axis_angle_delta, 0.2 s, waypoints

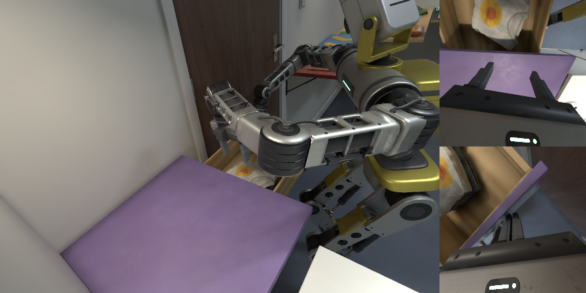R 400 -232 80, 19 34 -92, 49 -84 -21, 2. L 446 113 251, -11 5 -99, -79 60 11, 78. Base. Camera 339 709 719, 20 -79 -58, -98 -14 -15

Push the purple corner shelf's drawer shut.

right position: 1.6 2.8 0.0; rotation: -0.27 -0.17 0.95 1.5; gripper: 0.6
left position: 0.0 0.0 0.0; rotation: 0.19 0.35 -0.92 1.0
base: 0.0 0.0 0.0
